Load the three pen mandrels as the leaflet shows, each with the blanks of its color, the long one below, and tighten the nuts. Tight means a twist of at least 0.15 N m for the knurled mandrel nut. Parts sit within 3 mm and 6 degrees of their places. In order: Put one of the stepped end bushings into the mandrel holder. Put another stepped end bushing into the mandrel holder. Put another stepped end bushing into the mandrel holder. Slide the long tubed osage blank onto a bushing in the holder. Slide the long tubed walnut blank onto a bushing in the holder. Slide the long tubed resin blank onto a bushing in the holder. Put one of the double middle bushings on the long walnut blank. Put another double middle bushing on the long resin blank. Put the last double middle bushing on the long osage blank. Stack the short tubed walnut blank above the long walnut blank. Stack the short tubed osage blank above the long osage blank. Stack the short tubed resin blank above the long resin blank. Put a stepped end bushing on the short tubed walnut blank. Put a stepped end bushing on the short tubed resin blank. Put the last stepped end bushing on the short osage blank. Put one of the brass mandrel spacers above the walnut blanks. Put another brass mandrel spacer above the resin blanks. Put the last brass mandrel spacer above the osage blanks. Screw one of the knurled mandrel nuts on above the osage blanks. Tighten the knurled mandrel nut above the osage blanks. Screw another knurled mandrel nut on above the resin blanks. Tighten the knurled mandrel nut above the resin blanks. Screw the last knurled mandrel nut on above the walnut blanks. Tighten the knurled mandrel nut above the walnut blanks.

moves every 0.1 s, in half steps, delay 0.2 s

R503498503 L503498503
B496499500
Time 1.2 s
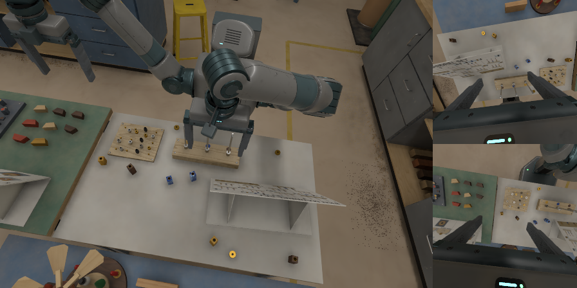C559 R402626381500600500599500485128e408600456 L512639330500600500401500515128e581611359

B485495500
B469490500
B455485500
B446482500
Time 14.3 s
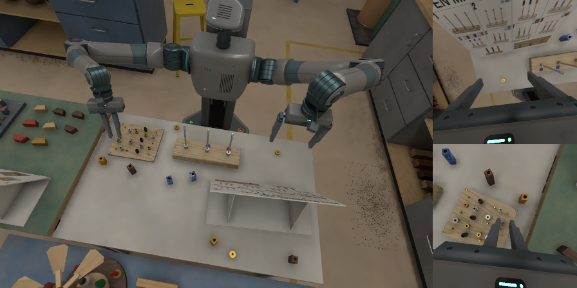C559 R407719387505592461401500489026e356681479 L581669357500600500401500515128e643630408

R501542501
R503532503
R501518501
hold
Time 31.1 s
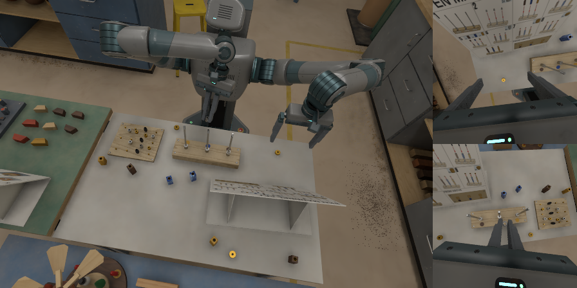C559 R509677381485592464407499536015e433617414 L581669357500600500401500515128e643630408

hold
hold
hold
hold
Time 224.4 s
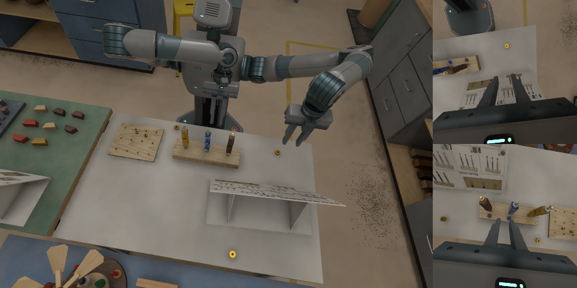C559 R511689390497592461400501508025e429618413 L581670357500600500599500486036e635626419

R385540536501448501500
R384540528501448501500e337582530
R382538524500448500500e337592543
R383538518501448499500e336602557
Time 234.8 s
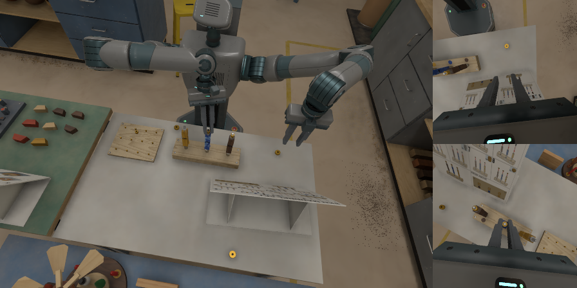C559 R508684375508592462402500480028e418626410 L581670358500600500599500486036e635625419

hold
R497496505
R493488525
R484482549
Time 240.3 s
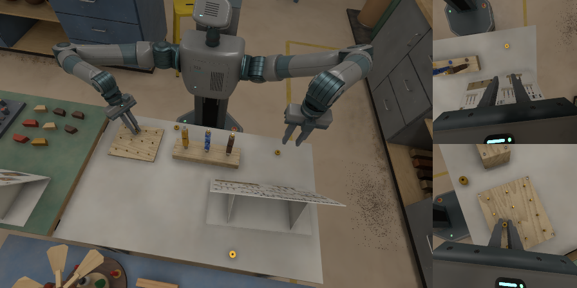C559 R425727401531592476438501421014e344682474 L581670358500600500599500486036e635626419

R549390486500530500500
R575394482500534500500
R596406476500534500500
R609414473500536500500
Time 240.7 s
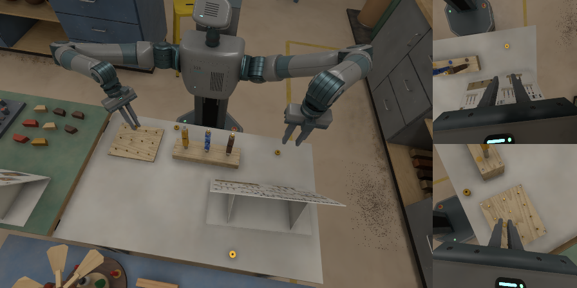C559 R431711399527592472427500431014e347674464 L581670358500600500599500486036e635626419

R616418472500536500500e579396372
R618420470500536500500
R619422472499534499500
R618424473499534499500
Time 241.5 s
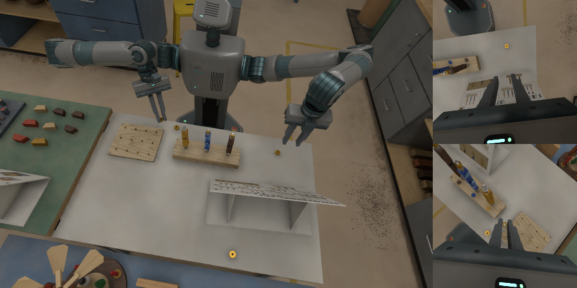C559 R467685389514592464407500464014e377641429 L581670358500600500599500486036e635626419

R583450470497524500500
R556470467497516500500
R527486473
hold
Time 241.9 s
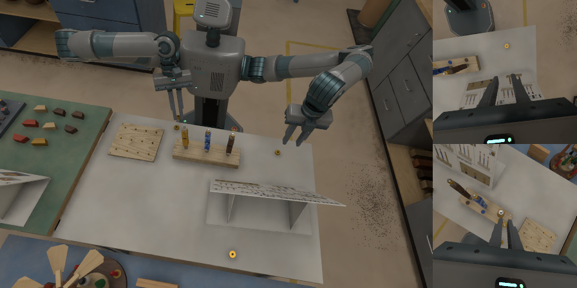C559 R482677384508592462402500478014e394629422 L582670358500600500599500486036e635626419

R502498496
hold
hold
hold
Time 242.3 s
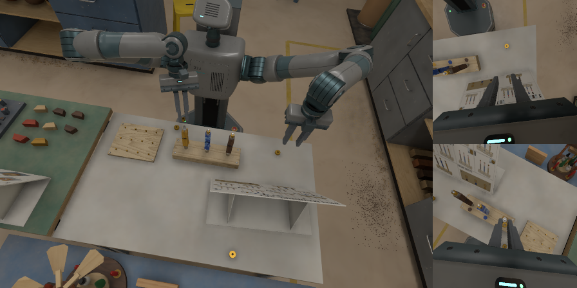C559 R484676382508592462402500480014e396628421 L581670358500600500599500486036e635626419

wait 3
R497498503
R496498504
hold
hold
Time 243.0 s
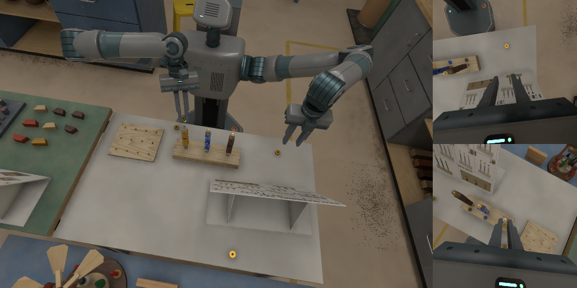C559 R484676382508592462402500480014e396628421 L581670358500600500599500486036e635626419

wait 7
R501500492
R503502482
R504504478
R504506478
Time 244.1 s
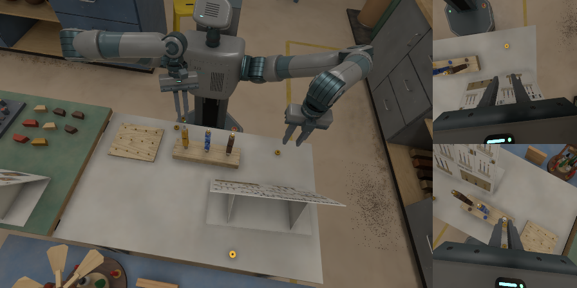C559 R484676381508592462402500480014e396629420 L581670358500600500599500486036e635626419

R502508487
R500508494
R500508500
R499508501
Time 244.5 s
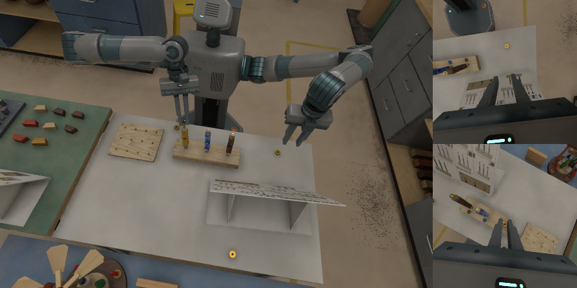C559 R484677378508592462402500480014e397630419 L581670357500600500599500486036e635626419

R499510501
R499514501
R499520501
R498524504
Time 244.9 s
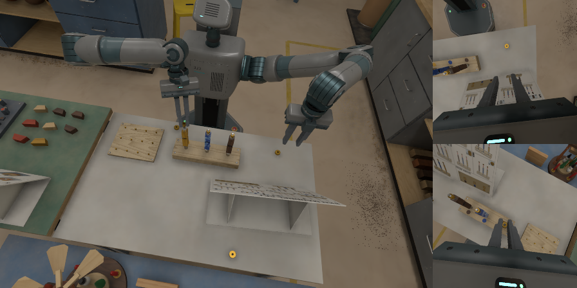C559 R484680378508592462402500480014e397631418 L581670358500600500599500486036e635626419

R498524504
R498520504
R499512501
R499506501
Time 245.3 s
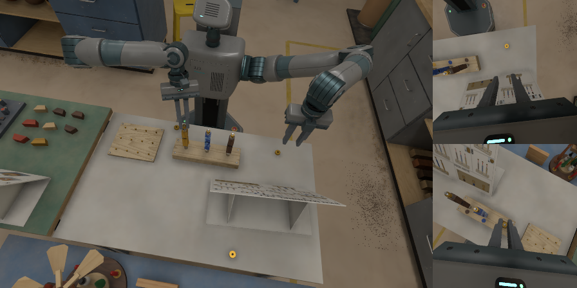C559 R484683378508592462402500480014e396633417 L581670357500600500599500486036e635626419

hold
hold
R497500503500500500514 L501512510500492500503
R497500505500500500511 L505528517500482500500
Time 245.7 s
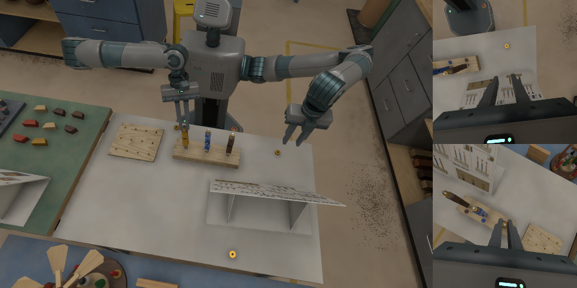C559 R484684378508592462402500480014e396633417 L581670358500600500599500486036e635626419

R493492525 L508548527500470500500
R486482547 L512562535500460500500
R462470560 L515572541500454500500
R434464558e440494556 L516576542500452500500e547548511
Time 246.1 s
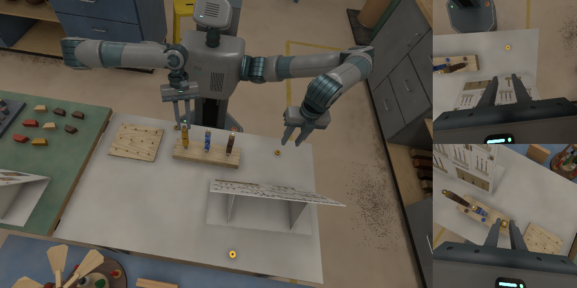C559 R483683382508592462402500480025e395632418 L583678361500600500600500503039e639628421

R403466535e418512564 L515578541500452500500
R380470510 L513578542500452500500
R367474492 L513580542500450500500e545558508
R362474483 L514578543500450500500e544562507
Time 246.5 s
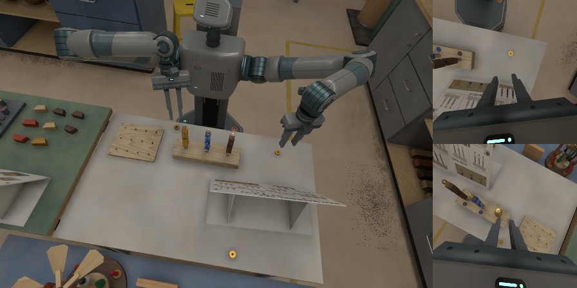C559 R471678387508592461402500480025e384633428 L585689367500600500597500526039e647635424

R360474480 L516578542500450500500e541560510
R361474479 L516578542500452500500
R361474479 L516578542500452500500e535560512
R361472479 L515578541500452500500e535562512
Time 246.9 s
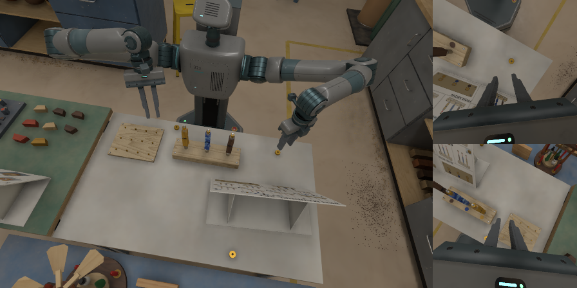C559 R449674383508592462402500479025e369641438 L588702373500600500586500551039e654645426

R365474481 L515580541500452500500
R374476481 L515580538500456500500
R396480485 L511568530500466500500
R421484490 L507554520501478501500
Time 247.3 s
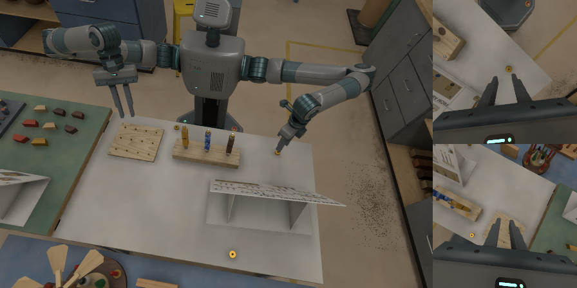C559 R426670379509592462402501479025e361648448 L590716380500600500568500574039e659654428

R452490494 L504532510
L502516506
L501504504500498500500
L500500503
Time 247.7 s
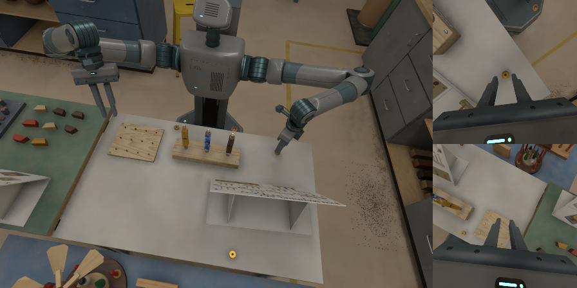C559 R418669378508592462402500479025e358651451 L591722382500600500562500578039e661659429

hold
hold
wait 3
R503498503
hold
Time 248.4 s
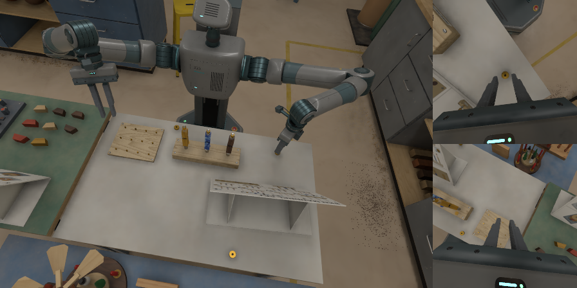C559 R418669378508592462402500480025e358651451 L591722382500600500562500579039e661659429

hold
R501498501
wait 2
L501516501
L503532503
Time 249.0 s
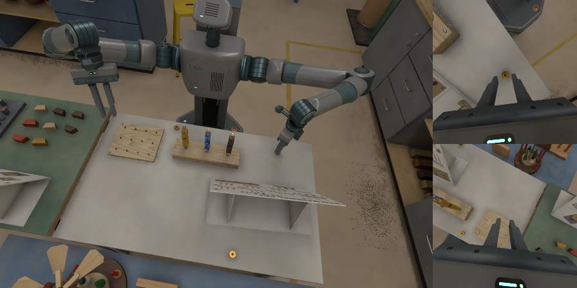C559 R418668378508592462402500480025e358651451 L591722382500600500562500578039e661659429

L503546503
L501548501e505530490
L501542501e505530490
L500530503e503528492
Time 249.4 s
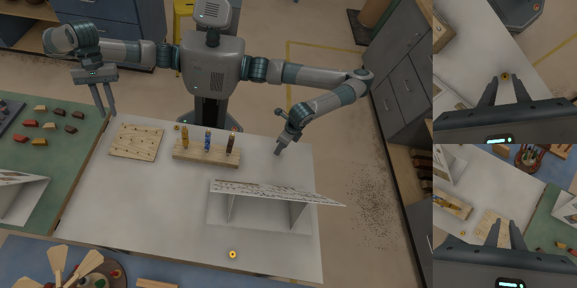C559 R418668378508592462402500480025e358651451 L591729382500600501562500578039e662661429

L500518503e504520496
hold
hold
hold
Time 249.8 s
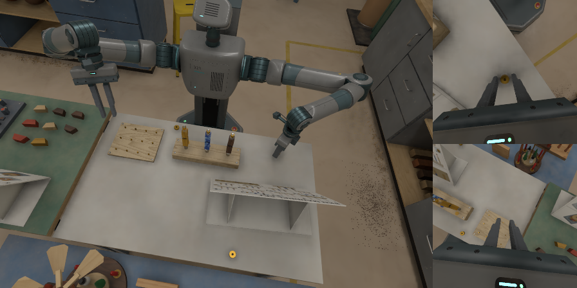C559 R418669378508592462402500480025e358651451 L591732382500600500562500579039e663665428

hold
L500498503499500499461
hold
hold
hold
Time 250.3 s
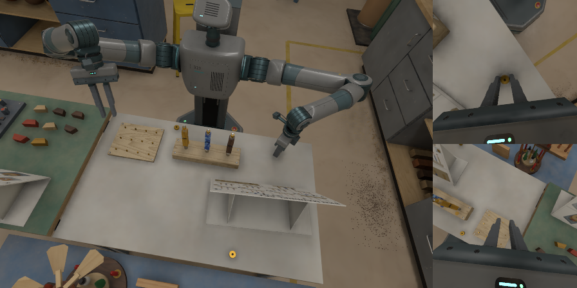C559 R418669378508592462402500480025e358651451 L591732382500600500562500578024e663665428

L500488500
L500470500
L491440502500498500500
L480410504500496500500
L453396507500494500500e466430477
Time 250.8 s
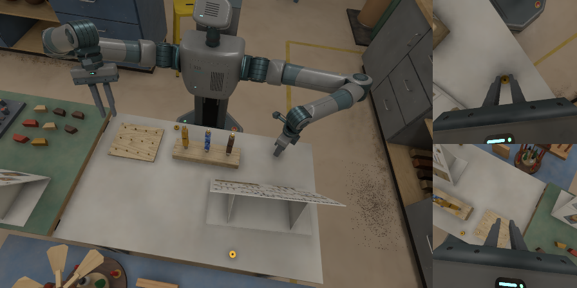C559 R418669378508592462402500480025e358651451 L591729382500600500562500579024e662664428

L421398511500492500500
L393412515500492500500
L374426518500490500500
L367436519501490501500e405400438
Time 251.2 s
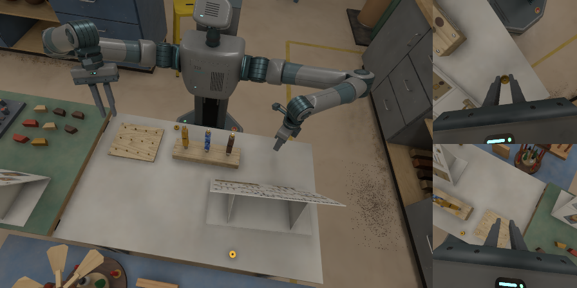C559 R418668378508592462402500480025e358651451 L584715382500600499559500581024e655652423

L366438520501490501500e396400443
L363440520501492501500e390404448
L363440520500492503500e384410453
L363442520500492503500
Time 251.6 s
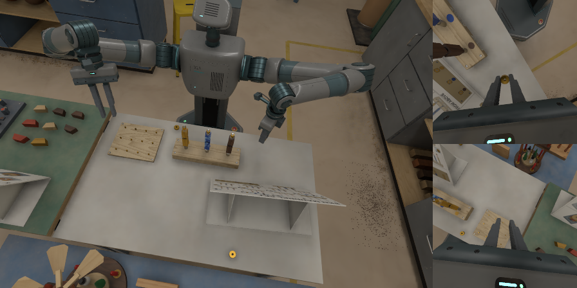C559 R418669378508592462402500480025e358651451 L560703385501600500554500584024e640636414

L363440520500492503500
L364440519501492501500
L364440519501492501500
L364442519500490500500
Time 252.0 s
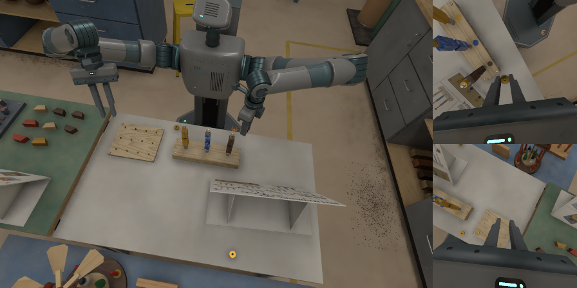C559 R418669378508592462402500480025e358651451 L538694388501600500551500586024e621623407

L364442519499492501500
L363442517499492501500e368446496
L362444513500492503500e367452498
L361450503500492503500e364462497
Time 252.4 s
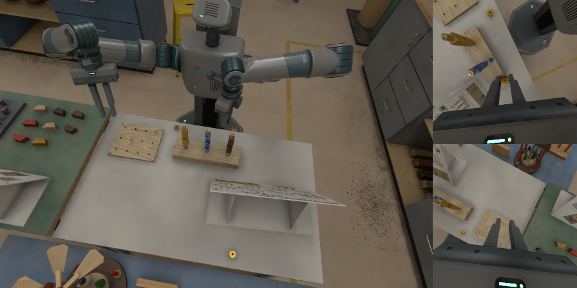C559 R418669378508592462402500480025e358651451 L516685390501600500547499588024e600613405

L362456492500490503500
L364468476499490501500
L372480458499490501500
L400492450499492501500
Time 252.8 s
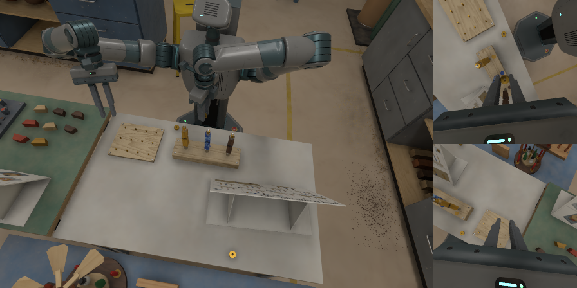C559 R418669378508592462402500480025e358651451 L497678390501600500543499590024e577607404

L441500451
L477502462499496501500
L497502479
hold
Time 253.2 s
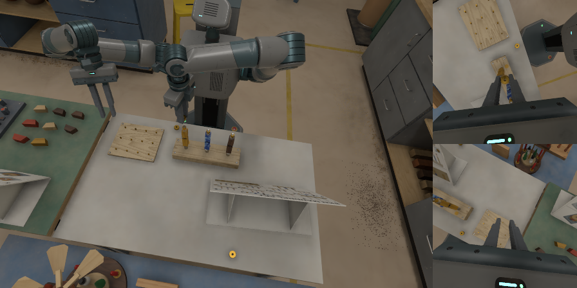C559 R418669378508592462402500480025e358651451 L481677382501600500539499592024e564609402

hold
hold
hold
hold
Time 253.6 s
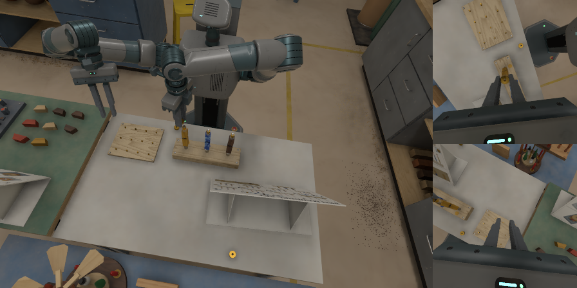C559 R418669378508592462402500480025e358651451 L481677381501600500538500592024e563610401

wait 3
L504498502
hold
hold
L504498502
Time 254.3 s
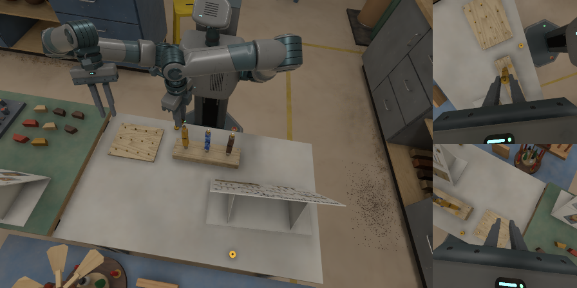C559 R418669378508592462402500480025e358651451 L481677380501600500538500592024e564610401

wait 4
L508498501
L514500498
L519502497
L519506497
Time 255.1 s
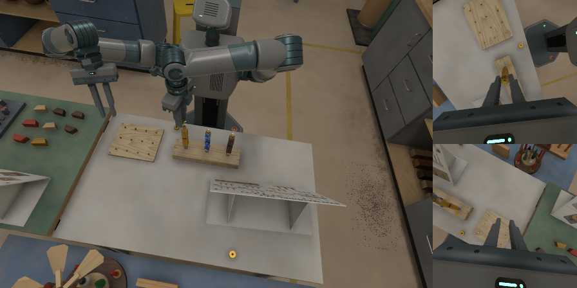C559 R418669378508592462402500480025e358651451 L482677380501600500538500592024e564610401

L514508498
L508508501
L504508502
L501508501
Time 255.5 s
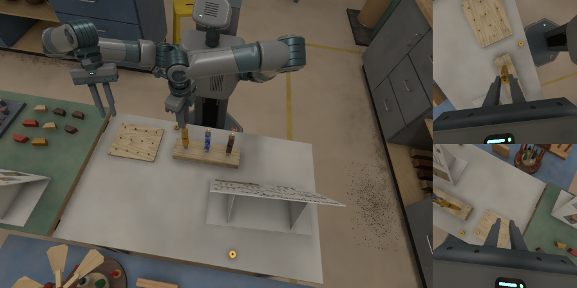C559 R418669378508592462402500480025e358651451 L484678380501600500538500592024e566610401

L501508501
L501508501
L503506503
L503504503
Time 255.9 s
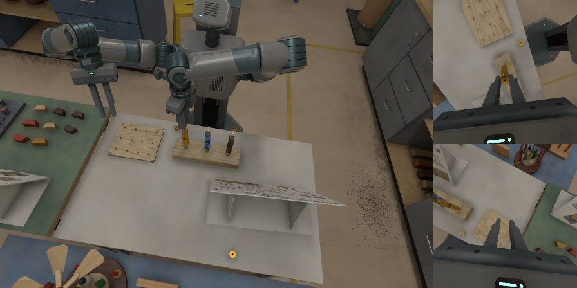C559 R418669378508592462402500480025e358651451 L484680379501600500538500592024e566611400

L503502503
hold
hold
L503502503500544500500
L503502503500588500500
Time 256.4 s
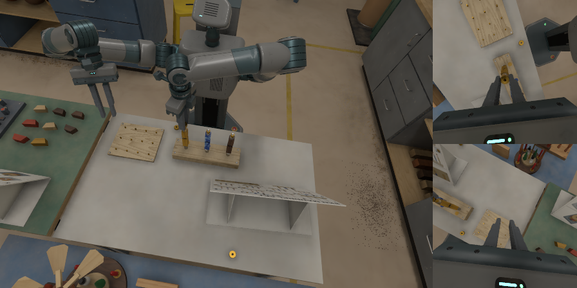C559 R418669378508592462402500480025e358651451 L484680379501600500538500592024e566611400

L503502503500626500500
L503502503501640501500
L503502503501644501500
L503502503503644500500
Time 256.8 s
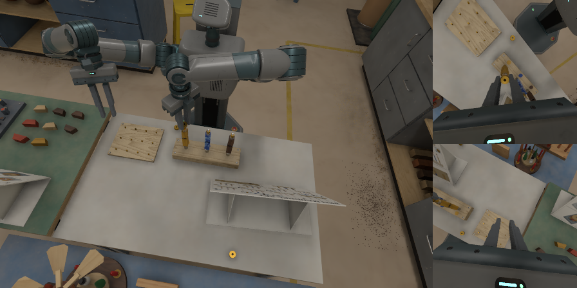C559 R418669378508592462402500480025e358651451 L484680379501600499586500551024e568616394

L503502503503644500500
L503502503501644499500
L503502503501644499500e491554463
L503502503501644499500
